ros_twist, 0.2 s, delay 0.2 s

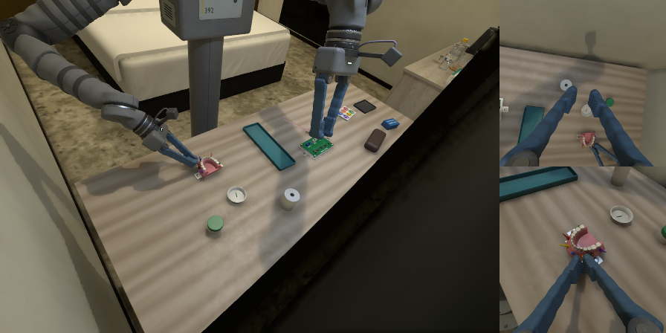R 444 -304 37, 45 56 -69, 87 -46 19, 1. L 712 -123 306, 35 -20 -91, -1 -98 21, 22. Camera 896 -529 609, -45 49 -75, 60 79 16

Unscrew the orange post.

right_twist: {linear: {x: 0.015, y: 0.004, z: 0.010}, angular: {x: -0.87, y: -1.08, z: 1.37}}
right_gripper: {position: 0.000}
left_twist: {linear: {x: 0.000, y: 0.000, z: 0.000}, angular: {x: 0.00, y: 0.00, z: 0.00}}
left_gripper: {position: 0.022}
